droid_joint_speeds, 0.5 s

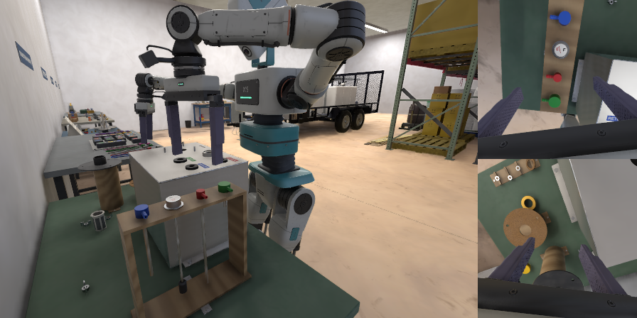R joints 102 44 -97 88 -86 90 -118, 537 -256 328, 9 -3 -100, 32 95 0, 81. L joints 131 58 -122 94 -70 92 -123, 460 360 392, 0 0 -100, 44 -90 0, 128. Torso joints 400. Base. Camera 576 847 522, -40 -87 -28, -91 42 -2

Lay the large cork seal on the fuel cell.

[-0.37, 0.02, -0.07, -0.41, -0.11, -0.31, -0.41, 0.37, 0.00, 0.00, 0.00, 0.00, 0.00, 0.00, 0.00, 0.00, 0.000, 0.000, 0.000, 0.000]
